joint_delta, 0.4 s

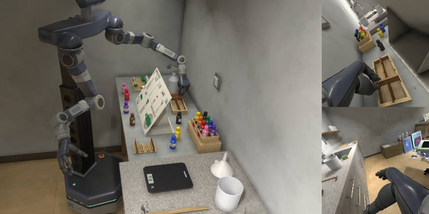R joints -14 18 98 101 29 -60 6, 358 -559 141, 76 7 -64, 9 -100 0, 96, tips 15 -12 123, 21 106 124, 4 106 125, -13 107 122, -28 104 102. L joints 67 71 -102 57 120 -57 -71, 511 381 91, -6 -7 -100, -67 75 -1, 0, tips 14 -38 125, 24 -51 126, 6 -55 125, -10 -43 57, -21 -41 52. Torso joints 727. Base. Camera 1037 -1272 1067, -32 78 -54, 91 41 6

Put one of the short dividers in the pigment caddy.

R501500499501499499501500t500500500 L502492486501503521485500t502489497i500500499m501503499r500500500l501501501 B500500500
